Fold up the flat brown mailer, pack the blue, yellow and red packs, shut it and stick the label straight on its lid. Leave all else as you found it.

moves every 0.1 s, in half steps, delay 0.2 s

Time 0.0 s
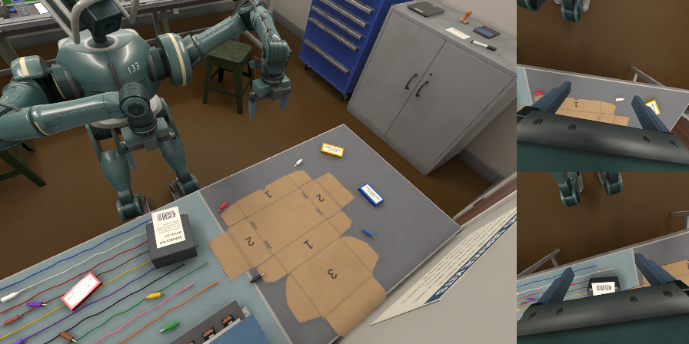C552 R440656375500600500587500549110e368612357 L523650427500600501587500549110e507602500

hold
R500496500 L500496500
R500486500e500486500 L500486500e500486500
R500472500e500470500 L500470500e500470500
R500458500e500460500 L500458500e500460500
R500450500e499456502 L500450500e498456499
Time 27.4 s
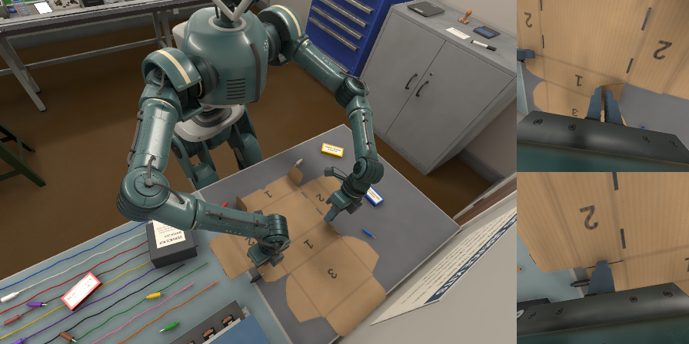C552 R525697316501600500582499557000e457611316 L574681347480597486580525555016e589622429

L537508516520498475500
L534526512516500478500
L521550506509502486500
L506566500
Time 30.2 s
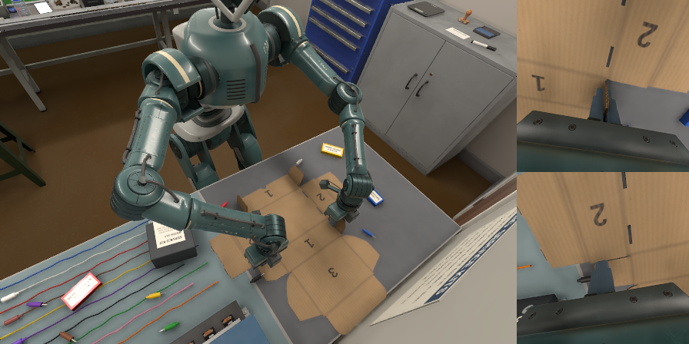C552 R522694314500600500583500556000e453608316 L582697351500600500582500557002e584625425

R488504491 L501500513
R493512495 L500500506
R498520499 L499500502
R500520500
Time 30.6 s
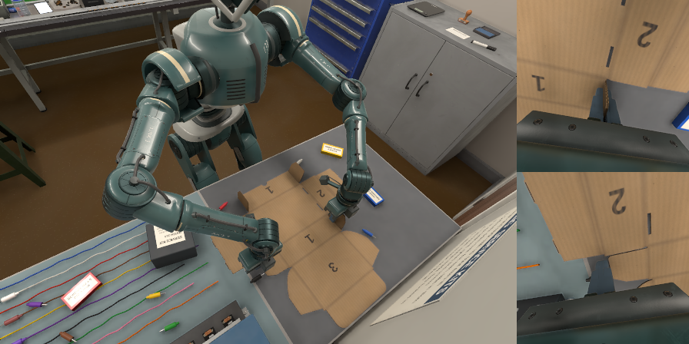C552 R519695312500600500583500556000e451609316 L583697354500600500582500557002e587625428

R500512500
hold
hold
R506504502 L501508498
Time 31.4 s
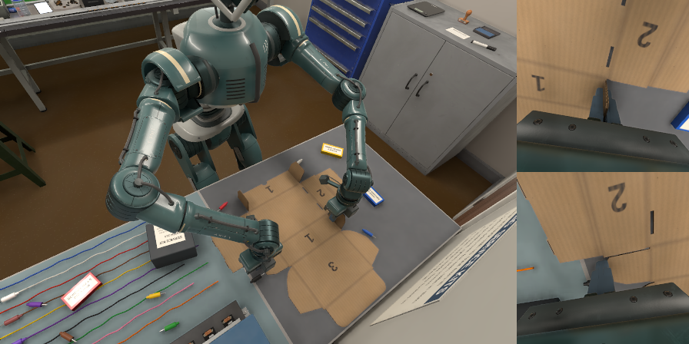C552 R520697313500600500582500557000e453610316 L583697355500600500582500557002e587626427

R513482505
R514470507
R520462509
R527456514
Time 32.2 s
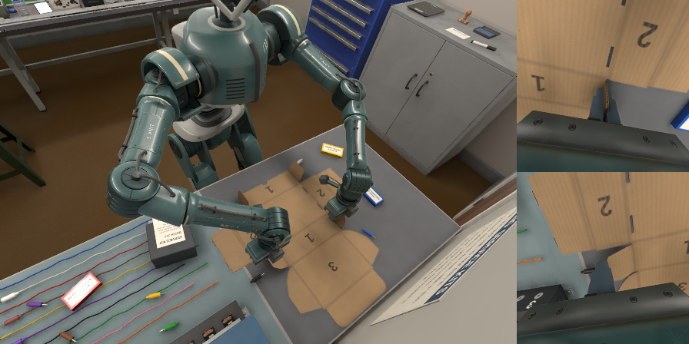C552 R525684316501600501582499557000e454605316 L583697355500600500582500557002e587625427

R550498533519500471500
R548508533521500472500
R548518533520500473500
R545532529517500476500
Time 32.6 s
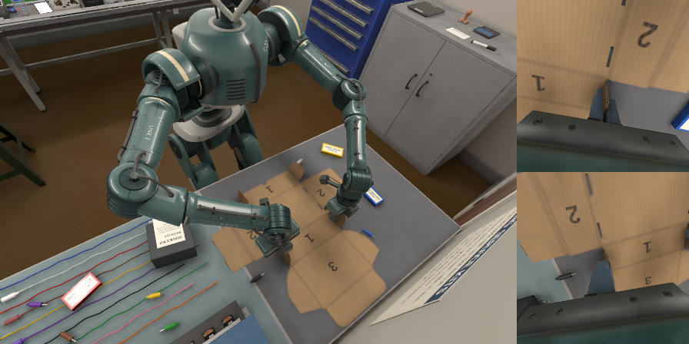C552 R536683324522596515579473555000e453608316 L583697355500600500582500557002e587626428

R538542525513500481500
R527544519508500490500
R519540513
R512530507
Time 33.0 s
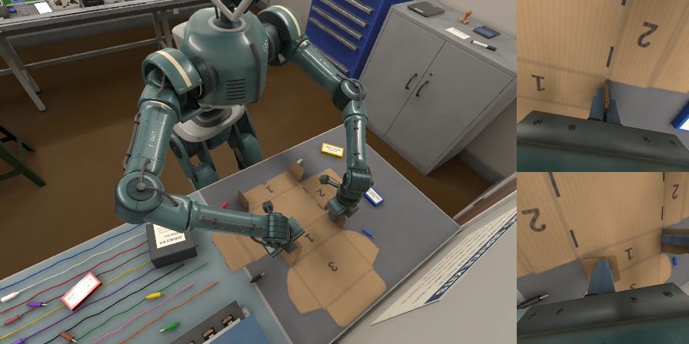C552 R544691329535591524575458551000e455615317 L583697355500600500582500557002e587626428

R506516502497500501500 L500514500500500500522
R491478490493500508500e499474497 L500508500
R479440482490500516500e495454496 L501500498
R476412485486500520500e500440496 L501490498
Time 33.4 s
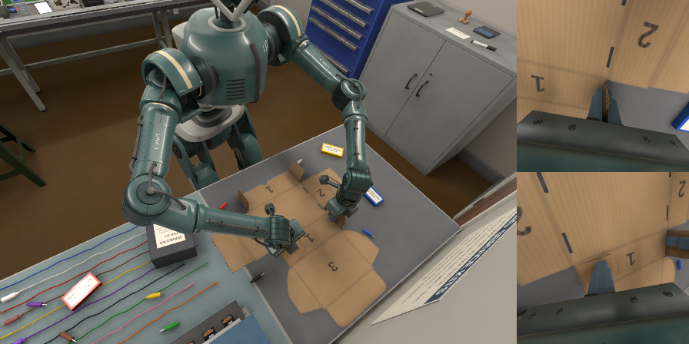C552 R545693329532592522576461552000e457615317 L583699355500600501582500557014e587626427

R472410494482500525500 L497494501
R446436501482500525500 L495496507
R417468506484500522500 L493492514
R400496495487500517500 L482488525
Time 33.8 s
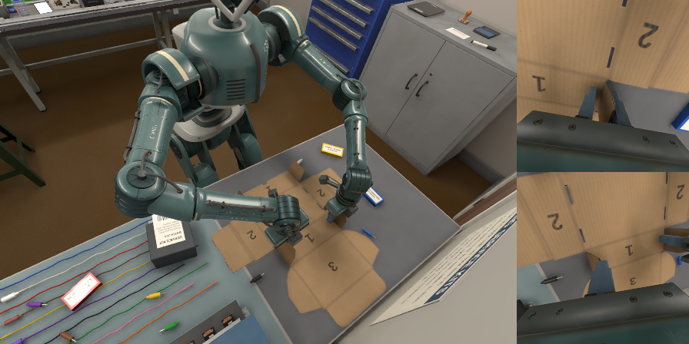C552 R537676328516598511581480556000e455603316 L583697355500600500582500557024e587625428

R399512480491500514500 L477484534
R401522468494500511500 L474484537
R402526466494500511500e427506514 L470486536500500500476
R403528468495500509500e425506517 L456488533e515490518
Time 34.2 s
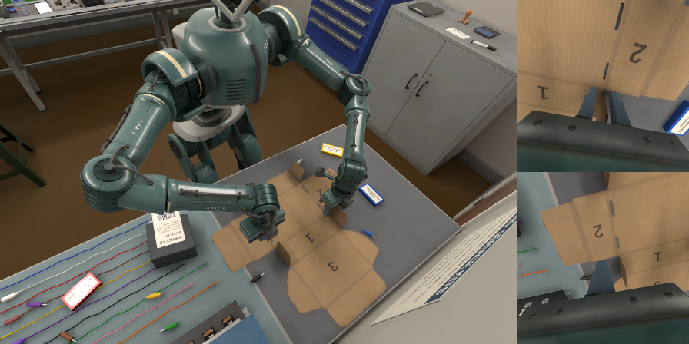C552 R515677325506600503582493557000e440603318 L578694362500600500582500557024e593624434

R406532472495500507500 L444492531
R411548480498500506500 L439504527
R425560489 L447520523
R455560496499500502500 L467528514
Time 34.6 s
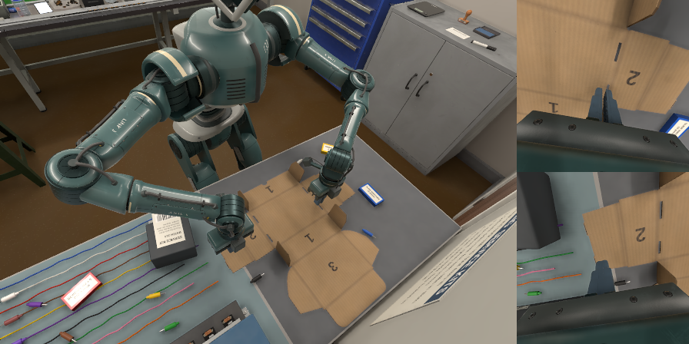C552 R495685319501600500582499557000e424606323 L567692369501600500582500557000e595624437

R478552501 L487532506
R494538500 L497526501
R498524499 L500518500
R500514500 L501510498
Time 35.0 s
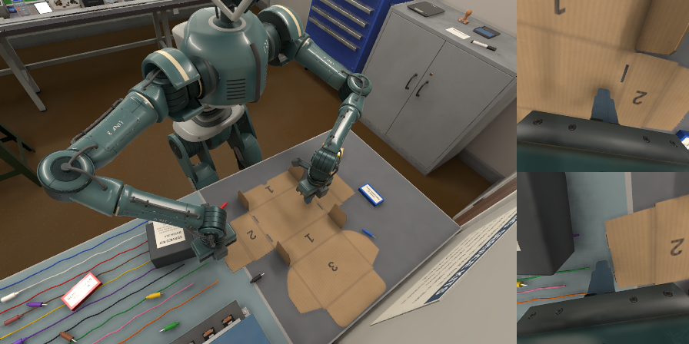C552 R489696319500600500582500557000e421609324 L563698371500600500582500557000e594627437

R500508500 L501510498
hold
hold
R508504507 L500514500
R515500512 L500518500
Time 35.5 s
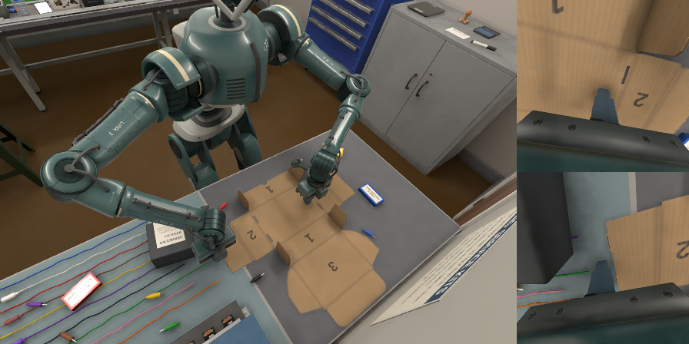C552 R488697319501600500582500557000e421609324 L563698371500600500582500557000e593627437

R518500515
R512498509
R509492503
R509482503
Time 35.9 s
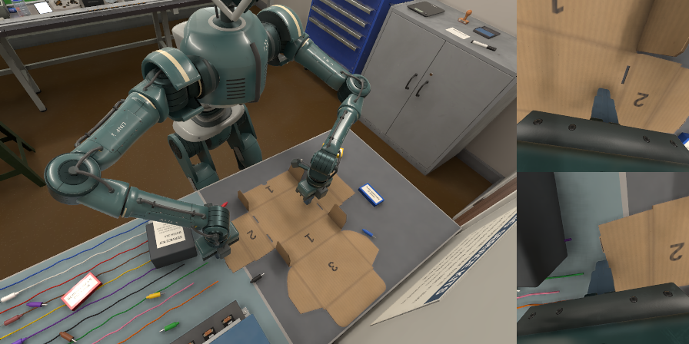C552 R490697321500600499583500556000e424609323 L563699371501600500582499557000e593628437

R512470507
R517460511
R524456515
R533456521e513484494 Le497510501
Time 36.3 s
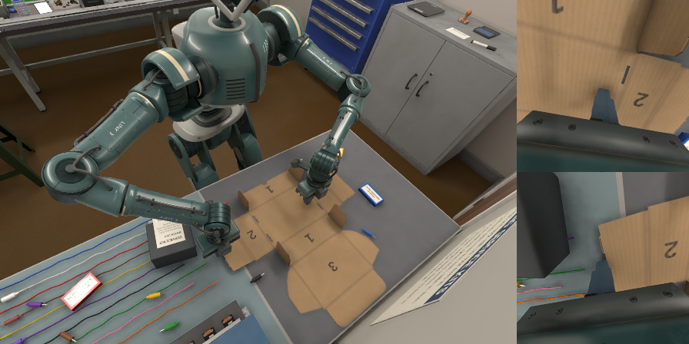C552 R491692321499600499583501556000e423608323 L563699371501600500582499557000e593627437

R540464525505498493500
R547472530509498486500
R550486531513500483500
R550496531513500483500
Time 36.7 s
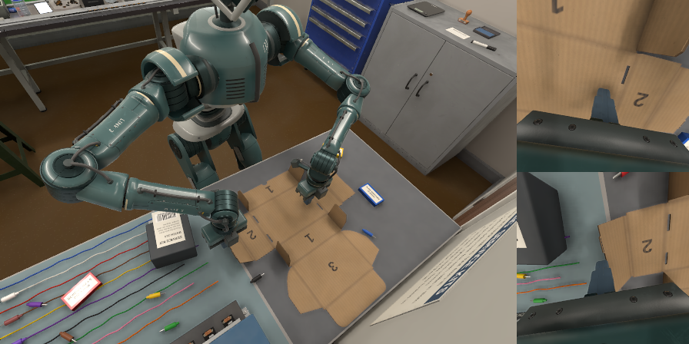C552 R496684324501600500582499557000e424606322 L563699371501600500582499557000e593628437

R548502531511500483500
R548508533511500483500
R545516529512500485500
R539522527511500487500
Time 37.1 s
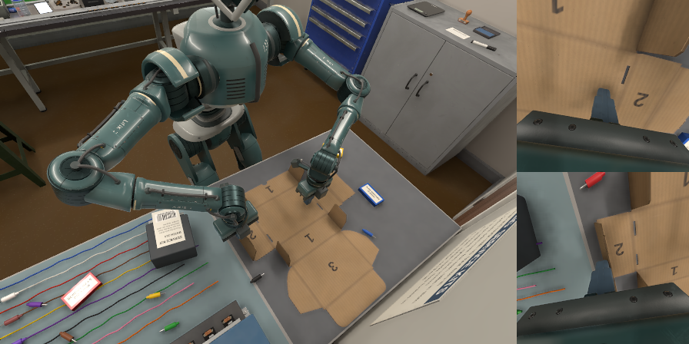C552 R508683332515598509581482556000e429606321 L563699371500600500582500557000e593628437

R529524519508500490500e522506493
R514522509501500498500e519500494 Le499502497
R478508484491500512500e502494501
R446498461485500524500e488490504
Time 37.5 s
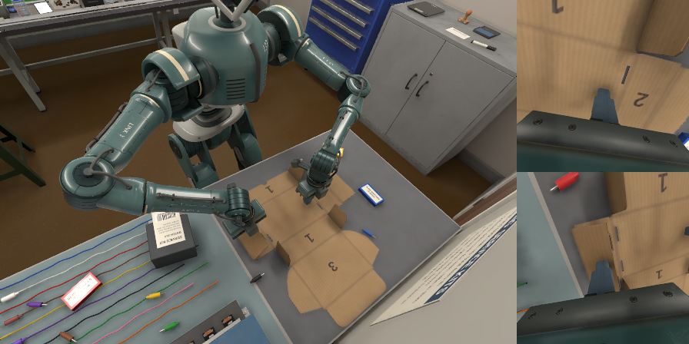C552 R514687336521597514580474555000e432607320 L563699371500600500582500557000e593628437

R443518458481500527500
R460544468482500525500
R482552485489500517500
R497544497495500507500
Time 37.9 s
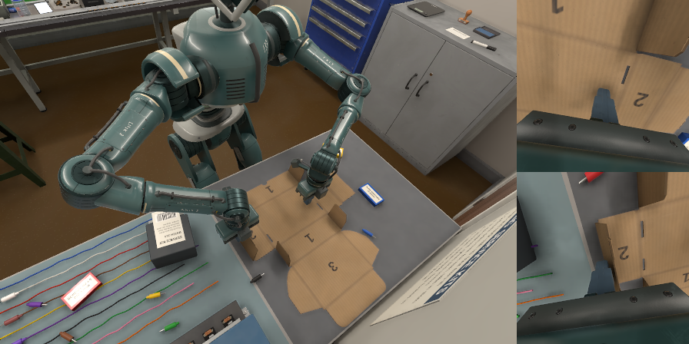C552 R503692330503600502582496557000e434607319 L563699371501600500582500557000e594627437

R507526505
R512508507
R513500505
R509498503
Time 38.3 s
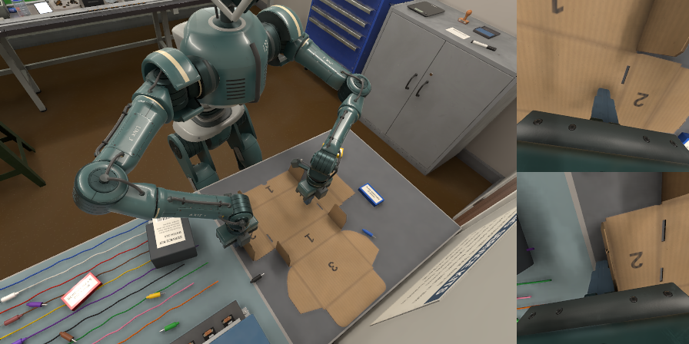C552 R504697330500600500582500557000e438609318 L563699371501600500582499557000e594627437

R508490501
R508478501
R511470504
R515464506
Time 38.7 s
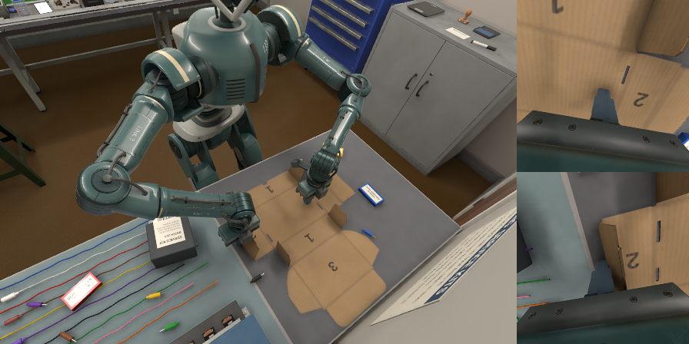C552 R504695330500600500582501557000e438608318 L563699371501600500582499557000e594627437

R520460509
R527460514e516480497 Le497510501
R534464519
R532472518
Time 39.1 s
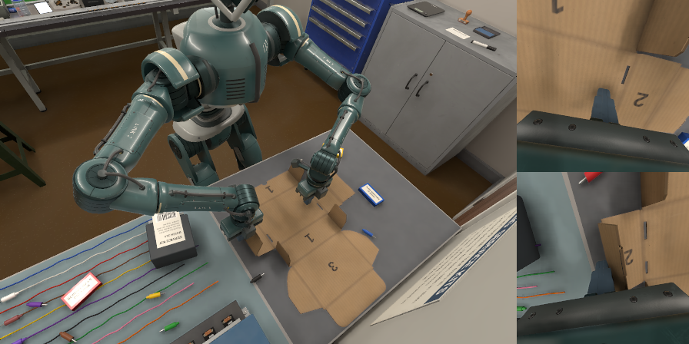C552 R506688332499600500582501557000e438606318 L563699371501600500582499557000e594627437

R512496502
R485516484
R461512467
R448490462 L504512501
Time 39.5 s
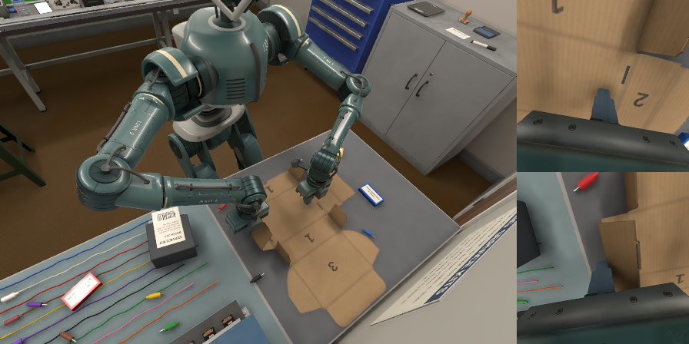C552 R509684333499600500582501557000e441604318 L563699371501600500582500557000e593627437

R467448475 L517482513
R499416497 L533452525
R539418527e528464493 L556448540
R566444546 L571468552
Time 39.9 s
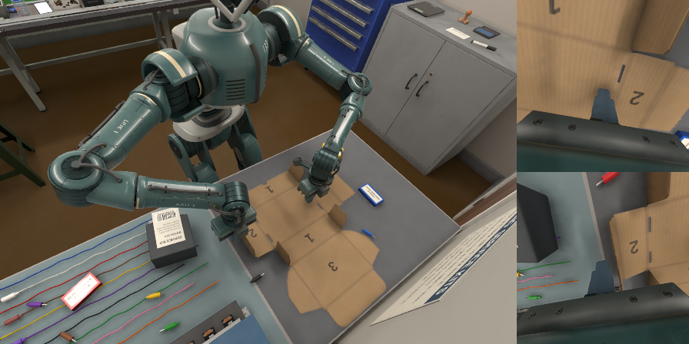C552 R502675328501600500582499557000e429603321 L566694373500600500582500557000e596625440

R582476556 L577490556e534480570
R587504560 L580498555
R576540554 L580502555
R560570546 L581506558
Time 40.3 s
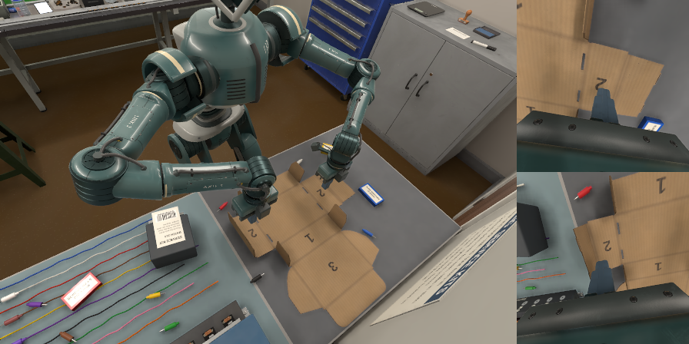C552 R518668339500600500582500557000e448597317 L582690384500600500582500557000e604620455

R541594532 L577514556
R528600521e556544504 L571522550
R516586510e537538503 L553532535
R507564505e522530504 L529540519e500506511
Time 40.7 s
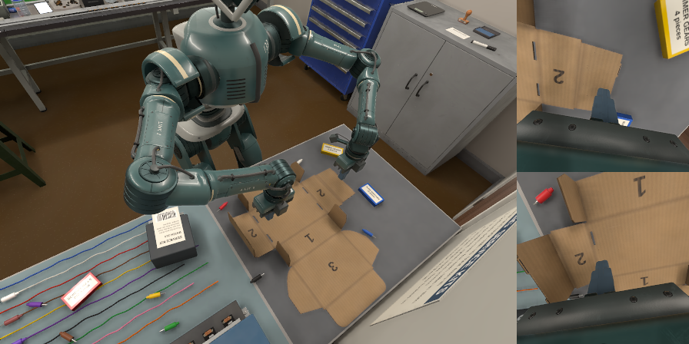C552 R528686346500600500582500557000e465604317 L599692396500600500582500557000e607620469

R502544501 L510534508e499506502
R500528500 L504522501e498510499
R498514499 L500514500
R498510499 L500508500
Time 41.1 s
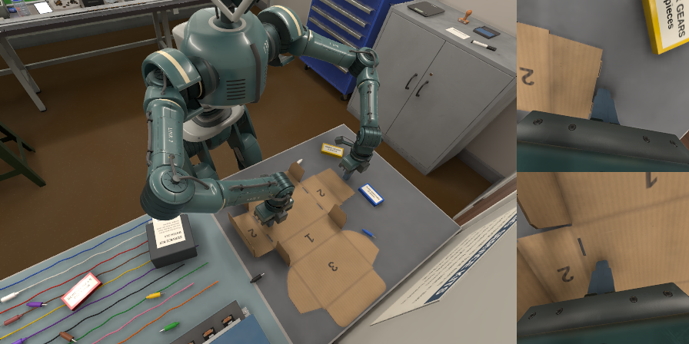C552 R529697347500600500583500556000e468609318 L603699399500600500582500557000e607622471

hold
hold
R500514500 L491504495
R500516500 L484500490
R498518499 L483500487
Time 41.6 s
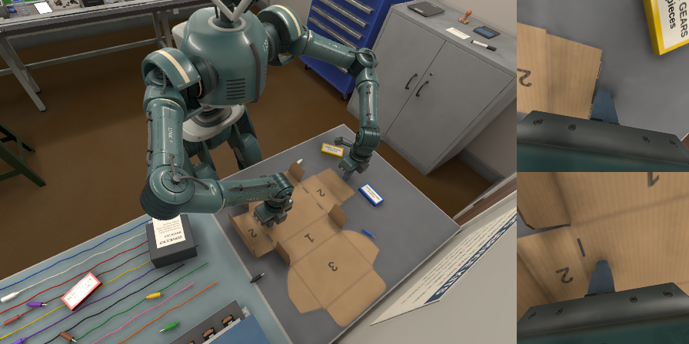C552 R529697347500600500582500557000e468609318 L603699399500600500582500557000e607623470

L491498490
L489492490
L489482490
L485470488
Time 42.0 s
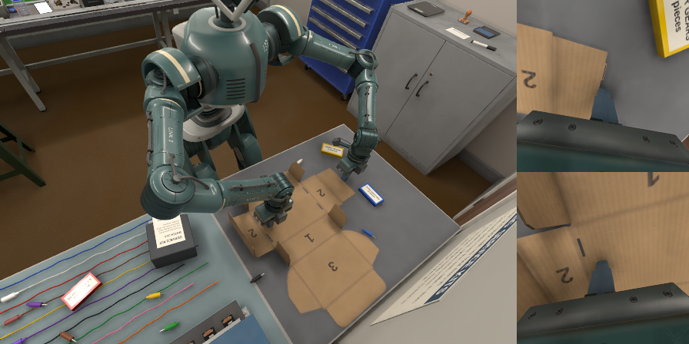C552 R529697347500600500582500557000e468610318 L601699398501600501582499557000e607623469

L482462485
L473458480
L467456475
L458462470495502509500
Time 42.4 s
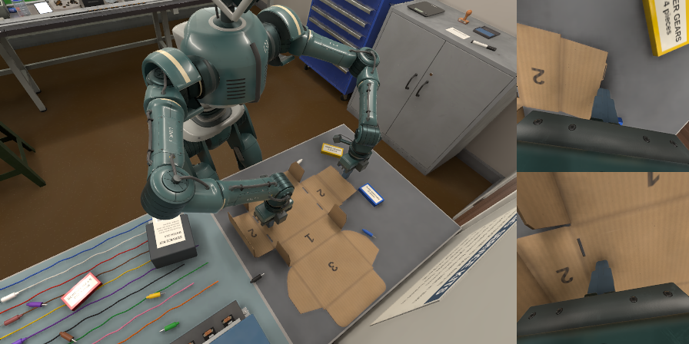C552 R529697347500600500582500557000e468610318 L600692397502600501582498557000e607620469

L453474466491502514500
L449488464489502517500e498502489
L451498465489502517500e498504489
L453502466487500517500
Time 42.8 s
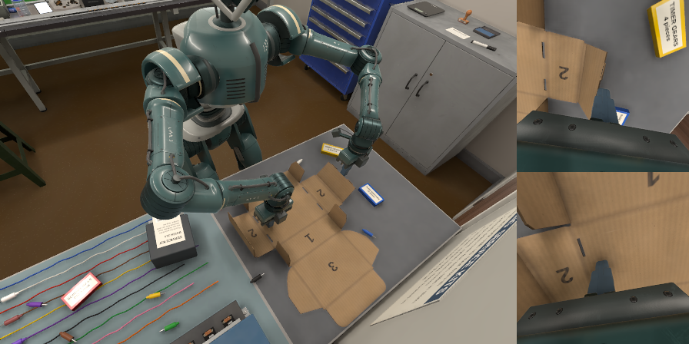C552 R529697347500600500582500557000e468610318 L592685392496600497582505557000e607618466

R498518499 L453508466487500517500
L457516467489500517500
L464522472490500516500
L472524479
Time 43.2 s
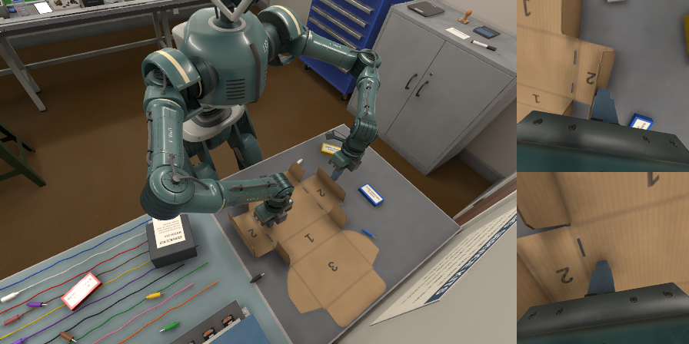C552 R529697347500600500582500557000e468610318 L582685385484598489581519555000e606622463

L487522489499500502500
L522510515509500488500
L556500538517500476500
L558518539520500473500
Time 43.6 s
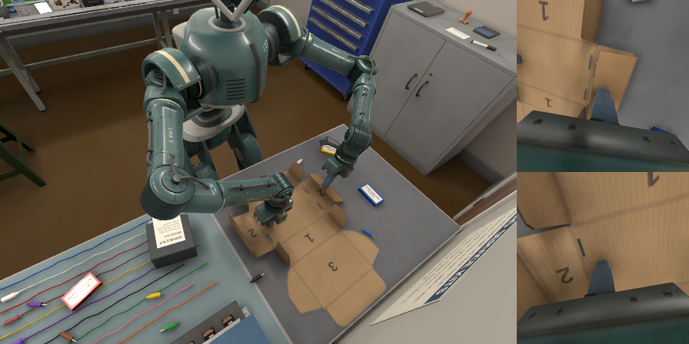C552 R529697347500600500582500557000e468610318 L578690382480597486580524555000e605624462

L542544526518500475500
L521552512513500483500e494506481
L506544500
L495526492
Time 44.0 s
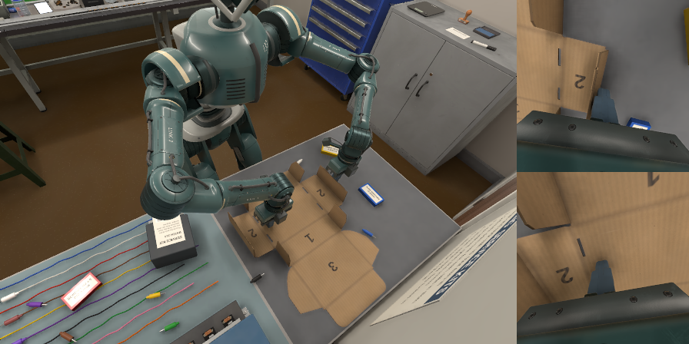C552 R529697347500600500582500557000e468610318 L588695389499600499583501556000e605623460

L487510489
L488502491
L492498493
L492490493
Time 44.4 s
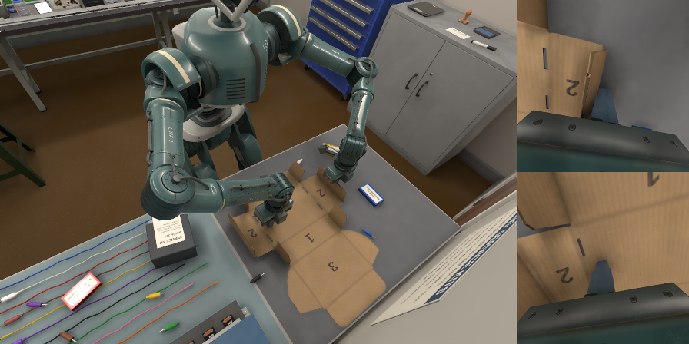C552 R529697347500600500582500557000e468610318 L587699388500600500582499557000e604624458

L490478492
L488470491
L485464488
L478462485
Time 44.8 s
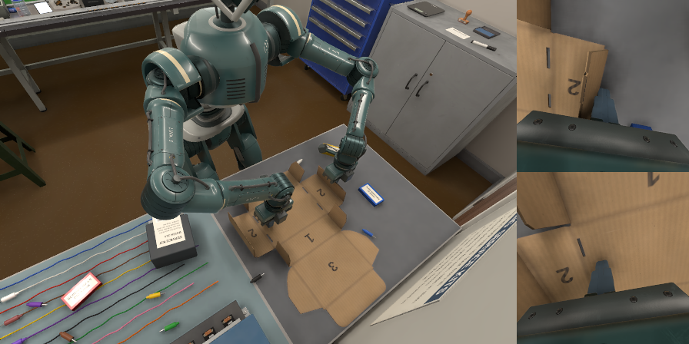C552 R529697347500600500582500557000e468610318 L587696388501600501582499557000e604623458

L473460481
L466466477
L468476477
L488498491
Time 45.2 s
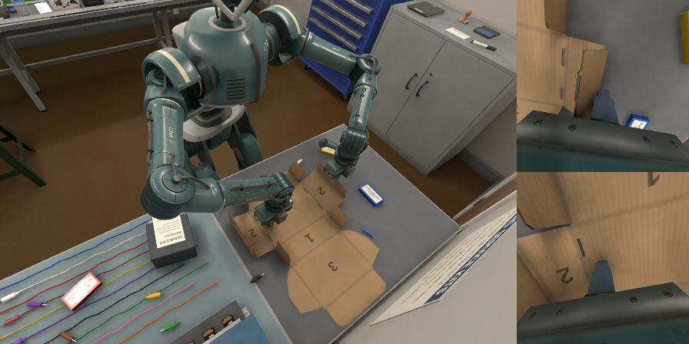C552 R529697347500600500582500557000e468610318 L584688386502600501582498557000e604619455

L515516512
L541514528e511496538
L550494538
L526454539
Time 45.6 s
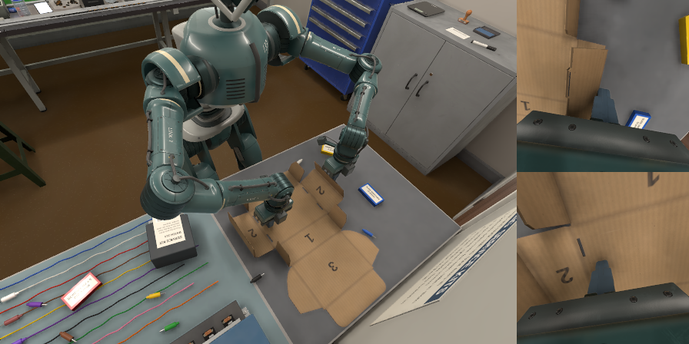C552 R529697347500600500582500557000e468610318 L584687387501600500582499557000e605619458

L489426536
L456428533499500497500
L431450530497500497500
L415482522495500496500
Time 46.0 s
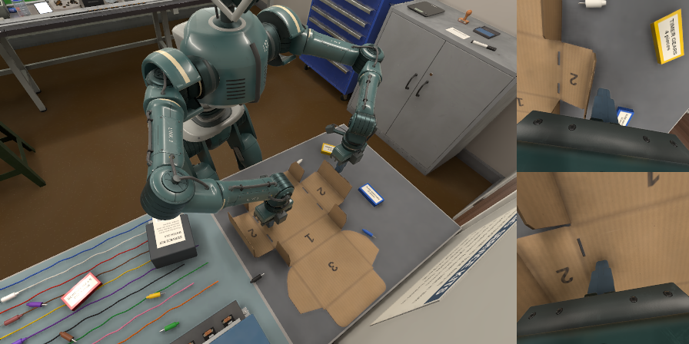C552 R529697347500600500582500557000e468610318 L587676395500600499582500557000e608613467

L405506514495500496534e498500478
L402518513495500496500
L405524510493500495500
L423546506488500493500
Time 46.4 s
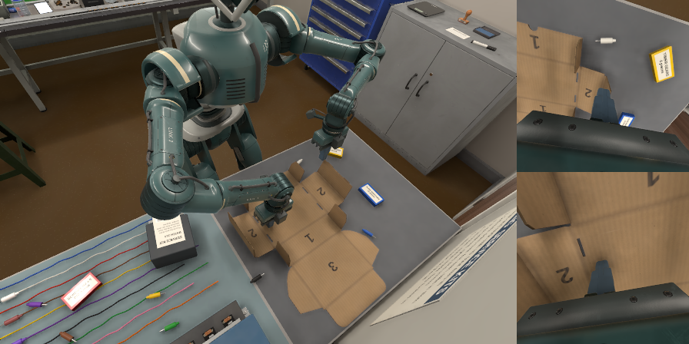C552 R529697347500600500582500557000e468610318 L568672400504600495583499556004e607612463

L448566502484500490500
L475556499484500490491
L493532495484500490500
L502516494489500494500
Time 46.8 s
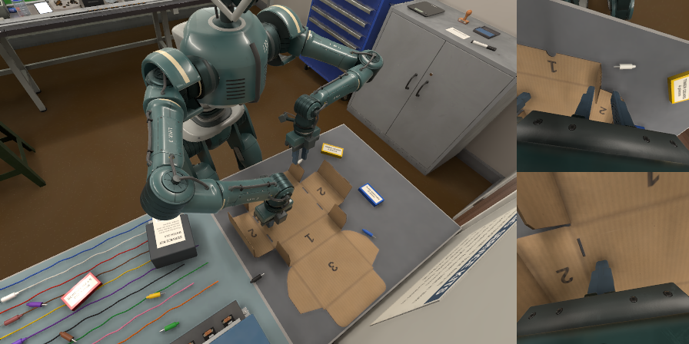C552 R529697347500600500582500557000e468610318 L553683402511598486583499556034e605620456

L503510497494500498500
L503504497
hold
hold
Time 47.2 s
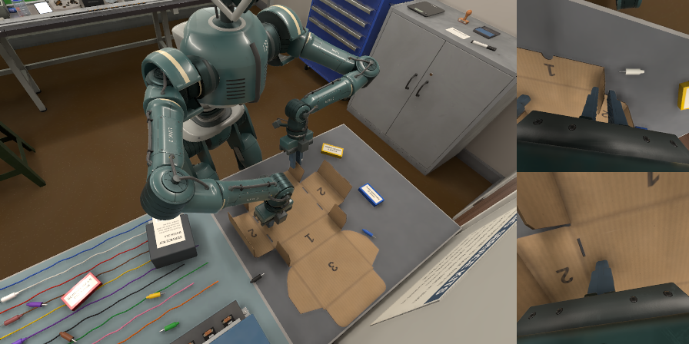C552 R529697347500600500582500557000e468610318 L553686401515597479582500557017e604622457

L500502496500500500494
L498502493
L500502496500500500496
L501500498
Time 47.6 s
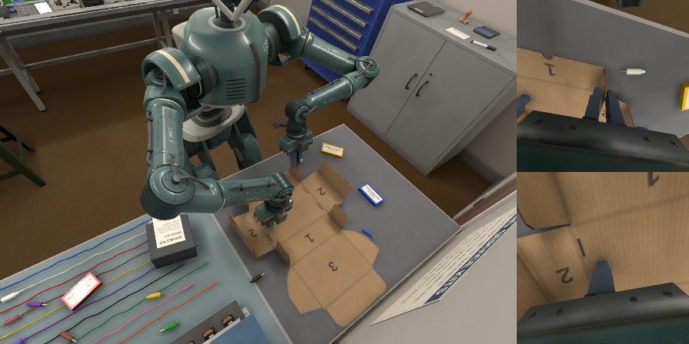C552 R529697347500600500582500557000e468610318 L552686400515597479582500557011e604622456

L502500501500500500497
hold
hold
hold
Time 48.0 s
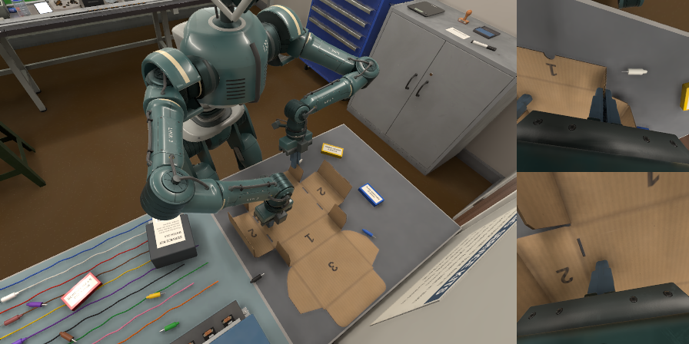C552 R529697347500600500582500557000e468610318 L552686400514597478582501557002e604623456

L505496493512500507500
R498520499 L507492486527500514504
L512488479539500523500e497478473
L518488475545500529500
